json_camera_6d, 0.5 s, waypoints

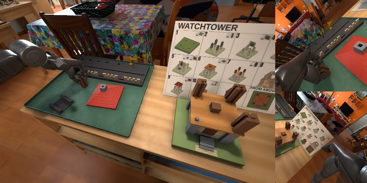R 476 -19 131, 6 67 74, -5 -74 67, 96, tips 15 -12 123, 21 106 124, 4 106 125, -13 107 122, -28 104 102. L -275 -60 568, 6 66 75, -41 70 -59, 20, tips 15 -28 125, 24 -63 126, 6 -63 126, -10 -40 66, -21 -39 59. Base. Camera 420, -6 -67 -74
{"right": {"position": [0.476, -0.019, 0.131], "rotation": [-0.997, 0.079, 0.009, -0.053, -0.742, 0.669], "gripper": 0.096, "thumb": [0.015, -0.012, 0.123], "index": [0.021, 0.106, 0.124], "middle": [0.004, 0.106, 0.125], "ring": [-0.013, 0.107, 0.122], "little": [-0.028, 0.104, 0.102]}, "left": {"position": [-0.275, -0.060, 0.568], "rotation": [0.909, 0.273, -0.316, -0.413, 0.697, -0.586], "gripper": 0.020, "thumb": [0.015, -0.028, 0.125], "index": [0.024, -0.063, 0.126], "middle": [0.006, -0.063, 0.126], "ring": [-0.010, -0.040, 0.066], "little": [-0.021, -0.039, 0.059]}, "base": [0.000, 0.000, 0.000]}

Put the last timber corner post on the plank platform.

{"right": {"position": [0.476, -0.019, 0.130], "rotation": [-0.997, 0.079, 0.009, -0.053, -0.742, 0.669], "gripper": 0.096, "thumb": [0.015, -0.012, 0.123], "index": [0.021, 0.106, 0.124], "middle": [0.004, 0.106, 0.125], "ring": [-0.013, 0.107, 0.122], "little": [-0.028, 0.104, 0.102]}, "left": {"position": [-0.277, -0.071, 0.556], "rotation": [0.909, 0.273, -0.316, -0.413, 0.697, -0.586], "gripper": 0.004, "thumb": [0.017, -0.047, 0.119], "index": [0.023, -0.052, 0.122], "middle": [0.006, -0.055, 0.122], "ring": [-0.010, -0.040, 0.060], "little": [-0.020, -0.040, 0.054]}, "base": [0.000, 0.000, 0.000]}
